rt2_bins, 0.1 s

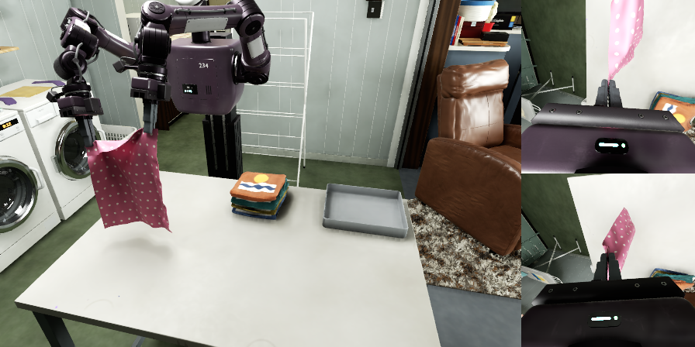R 649 -117 1126, 34 26 -91, -94 0 -35, 3. L 651 72 1182, 35 -6 -93, -93 0 -36, 2. Base. Camera 1370 522 1513, -84 -19 -51, -21 98 -1

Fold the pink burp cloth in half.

0 132 128 128 129 126 128 246 132 128 128 129 127 128 247 128 128 128
